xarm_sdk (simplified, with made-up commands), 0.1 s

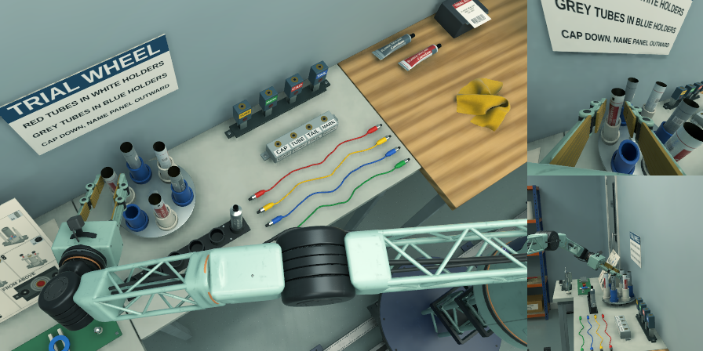R 796 823 1055, 77 -45 -46, -50 -87 1, 44. Base. Camera 263 751 2099, 31 -24 -92, -53 -85 4
arm.set_servo_cartesian([795.8, 823.3, 1055.3, 178.5, -62.6, -28.7])
arm.set_gripper_position(214)
base.move(0.0, 0.0, 0.0)

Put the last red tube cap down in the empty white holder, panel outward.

arm.set_servo_cartesian([796.3, 822.0, 1066.0, 179.1, -62.0, -25.3])
